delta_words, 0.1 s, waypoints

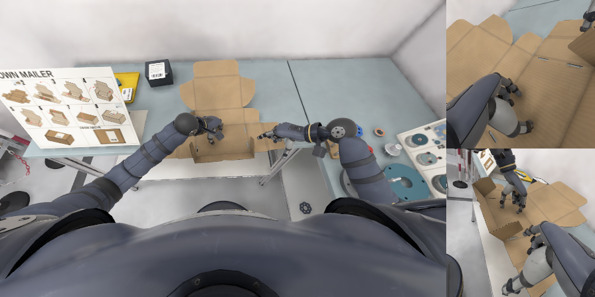R 187 535 271, -29 95 -11, -76 -16 63, 72, tips 15 -12 123, 15 105 124, 6 43 74, -10 40 66, -21 39 60. L -28 582 345, 11 99 -7, -46 -1 -89, 34, tips 15 -13 124, 15 -80 125, 6 -44 74, -10 -40 66, -21 -39 59. Base. Head -2 64. Camera 1449, 0 90 44, 100 0 0

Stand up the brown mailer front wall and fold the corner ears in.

R right 23 down 9 away 31 tipnear 3 tipleft 1 open 1t501501501i500500500m500500500r500500500l500500501 L down 16 away 1 tipaway 0 close 15t503489499i500499500m500500500r500500499l500500499 B499500500
